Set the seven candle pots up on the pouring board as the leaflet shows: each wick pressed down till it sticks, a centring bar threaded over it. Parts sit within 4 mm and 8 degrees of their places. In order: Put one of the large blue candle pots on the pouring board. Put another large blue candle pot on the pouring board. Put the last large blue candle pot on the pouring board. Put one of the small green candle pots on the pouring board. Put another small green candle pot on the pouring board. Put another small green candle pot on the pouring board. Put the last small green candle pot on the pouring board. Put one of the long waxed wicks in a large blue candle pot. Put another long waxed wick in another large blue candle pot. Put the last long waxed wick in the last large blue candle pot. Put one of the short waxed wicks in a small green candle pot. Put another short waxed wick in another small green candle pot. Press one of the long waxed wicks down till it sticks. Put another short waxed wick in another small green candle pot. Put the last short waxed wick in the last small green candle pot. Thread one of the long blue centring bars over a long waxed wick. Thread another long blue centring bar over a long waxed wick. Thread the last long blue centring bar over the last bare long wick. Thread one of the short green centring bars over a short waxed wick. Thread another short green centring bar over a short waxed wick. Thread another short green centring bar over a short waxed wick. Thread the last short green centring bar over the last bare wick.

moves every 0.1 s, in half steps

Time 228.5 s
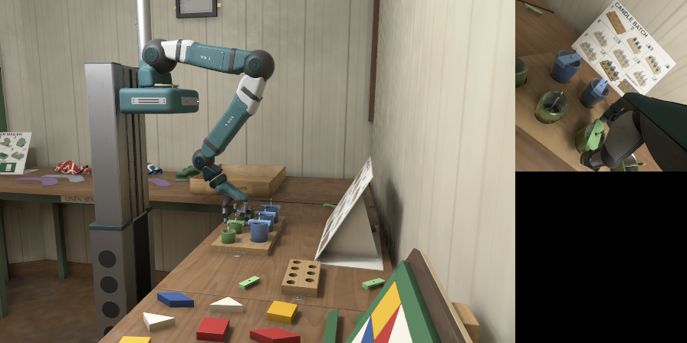C510 R482598572499600499596501474038t515508624i515578625m506545563e501471563

Rt500503500i500497500
Rt500499500i500501500
Rt500497500i500503500
R500500500t500495500i500505500
Rt500491500i500513500m500499505
Rt500496500i500510500m500498507
Rt500500499m500499507
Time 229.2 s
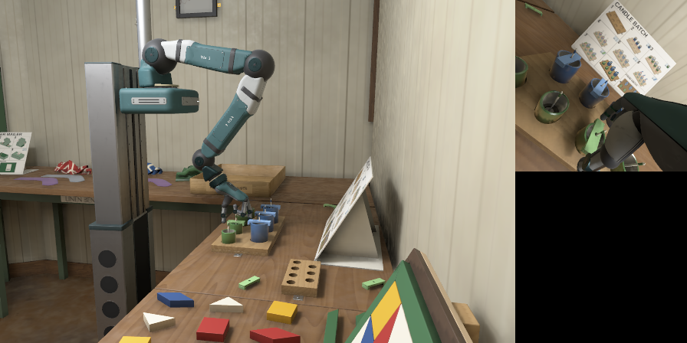C510 R482598572499600499596501474052t515500624i515591626m506543567e501471563

R500494500t500503500m500500506
R500466500
R501436496500502500500
R501428475502512499500m500500501
R503440449503524497500m500500501
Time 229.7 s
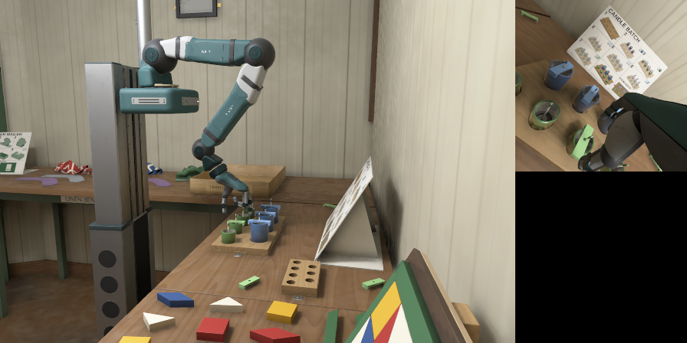C510 R482587570499600500596501471050t515502624i515592626m506543573e500461560

R505462427503534497500
R505482415505538496500
R504494409506540498500
R504498403505540496500
R504500396503540495500
